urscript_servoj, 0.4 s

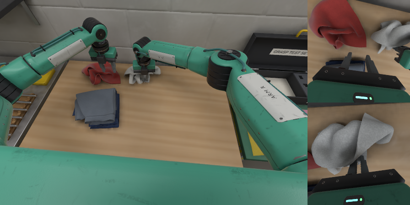R joints 77 -7 -101 47 -93 74 -133, 676 105 819, 0 1 -100, 14 -99 -1, 12. L joints 63 43 -65 90 70 -96 42, 640 279 911, 0 0 -100, 0 -100 0, 44. Torso joints 661. Base. Head 5 57. Camera 125 8 1438, 54 5 -84, 9 -100 0
servoj([1.3436, -0.1253, -1.7548, 0.8145, -1.6313, 1.2947, -2.3178]) # right
rq_move(228) # right
servoj([1.1026, 0.7437, -1.1265, 1.5631, 1.2256, -1.6736, 0.7256]) # left
rq_move(153) # left
set_torso([0.661])
set_base([0.000, 0.000, 0.0000])
set_head([0.0864, 0.9956])

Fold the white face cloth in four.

servoj([1.3391, -0.1365, -1.7569, 0.8014, -1.6322, 1.2940, -2.3182]) # right
rq_move(242) # right
servoj([1.1026, 0.7437, -1.1263, 1.5615, 1.2261, -1.6735, 0.7241]) # left
set_base([0.000, 0.000, 0.0001])
